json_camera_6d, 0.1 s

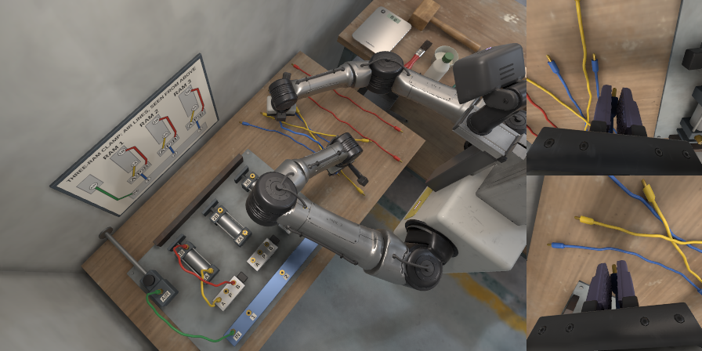R 60 -221 1160, 0 16 99, 100 1 0, 12. L 243 -25 1115, 0 31 95, -86 49 -16, 12. Base. Camera 1170, 0 -31 -95
{"right": {"position": [0.060, -0.221, 1.160], "rotation": [0.006, -0.988, 0.156, 1.000, 0.006, 0.001], "gripper": 0.012}, "left": {"position": [0.243, -0.025, 1.115], "rotation": [0.516, 0.816, -0.262, -0.857, 0.491, -0.157], "gripper": 0.012}, "base": [0.000, 0.000, 0.000]}

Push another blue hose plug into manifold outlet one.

{"right": {"position": [0.068, -0.219, 1.154], "rotation": [0.158, -0.961, 0.226, 0.987, 0.151, -0.048], "gripper": 0.000}, "left": {"position": [0.218, -0.041, 1.118], "rotation": [0.451, 0.866, -0.216, -0.892, 0.431, -0.135], "gripper": 0.000}, "base": [0.000, 0.000, 0.000]}
